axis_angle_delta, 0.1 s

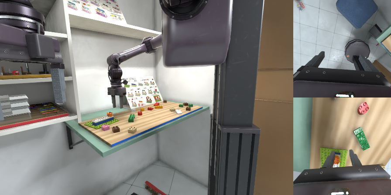R 449 -269 102, 0 -1 -100, -96 28 -1, 45. L 348 351 259, 0 0 -100, 0 -100 0, 110. Base. Camera 100 560 308, 19 -97 -17, -98 -19 -4

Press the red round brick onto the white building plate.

right position: -3.7 -3.3 -0.7; rotation: 0.00 0.01 1.00 10.0
left position: 0.0 -0.1 0.0
base: 0.0 0.0 0.0
